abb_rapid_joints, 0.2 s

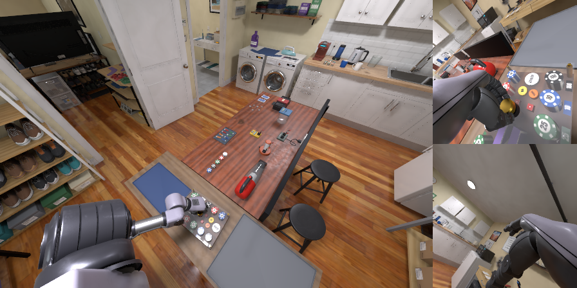R joints -52 32 129 -120 -32 141, 317 -250 429, 88 0 -47, 47 0 88, 96, tips 15 -12 123, 26 105 124, 5 106 125, -16 106 122, -40 102 103. L joints -38 21 112 23 -36 -10, 253 341 116, 0 1 -100, -97 25 1, 24, tips 14 -26 124, 22 -66 125, 5 -64 125, -12 -42 56, -27 -39 52. Torso joints 787. Base. Head 59 48. Camera 200 68 998, 34 57 -74, 86 -51 0
T_ROB_R: MoveAbsJ [-51.9,31.7,129.0,-120.2,-32.1,141.4], vmax, fine, tool0;
T_ROB_R: g_MoveTo 96.0;
T_ROB_R: Set_thumb [15.0,-12.1,123.1];
T_ROB_R: Set_index [25.9,105.4,124.4];
T_ROB_R: Set_middle [5.0,106.4,125.3];
T_ROB_R: Set_ring [-16.1,106.2,121.7];
T_ROB_R: Set_little [-39.7,102.0,103.2];
T_ROB_L: MoveAbsJ [-38.3,21.3,111.7,22.9,-35.8,-9.7], vmax, fine, tool0;
T_ROB_L: g_MoveTo 24.1;
T_ROB_L: Set_thumb [14.2,-26.0,124.2];
T_ROB_L: Set_index [22.2,-66.0,124.7];
T_ROB_L: Set_middle [5.0,-64.2,124.6];
T_ROB_L: Set_ring [-11.7,-42.0,55.8];
T_ROB_L: Set_little [-27.4,-38.6,51.7];
Set_torso [786.8];
Set_base [0.0,0.0,0.0];
Set_head [59.2,48.2];

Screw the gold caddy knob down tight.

T_ROB_R: MoveAbsJ [-52.0,31.9,129.0,-120.0,-32.3,141.2], vmax, fine, tool0;
T_ROB_R: Set_thumb [15.0,-12.0,123.1];
T_ROB_R: Set_ring [-16.1,106.2,121.8];
T_ROB_L: MoveAbsJ [-36.9,29.1,111.8,44.2,-39.2,-32.9], vmax, fine, tool0;
T_ROB_L: g_MoveTo 8.8;
T_ROB_L: Set_thumb [17.5,-56.2,113.4];
T_ROB_L: Set_index [21.2,-52.5,120.2];
T_ROB_L: Set_middle [5.0,-50.5,118.8];
T_ROB_L: Set_ring [-11.7,-42.9,55.9];
T_ROB_L: Set_little [-27.2,-38.7,51.5];
Set_base [0.0,-0.2,0.0];
Set_head [59.1,48.2];
